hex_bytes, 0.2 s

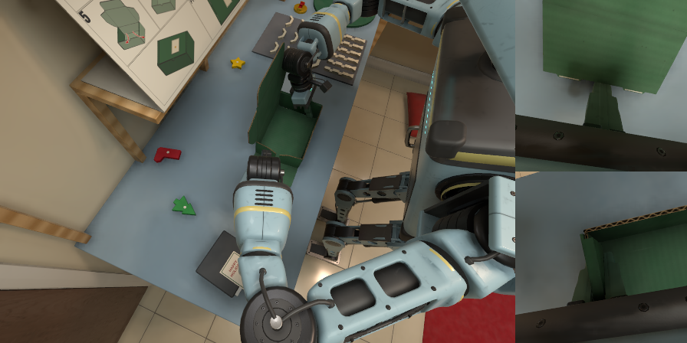R 223 707 559, 40 90 -16, -38 1 -93, 9. L 40 709 230, 1 100 1, 93 -1 -38, 0. Base. Camera 726, 4 91 41, 100 -5 0

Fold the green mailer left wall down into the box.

800800800800800800EDD80280A7D08028D67F5FFF800800800
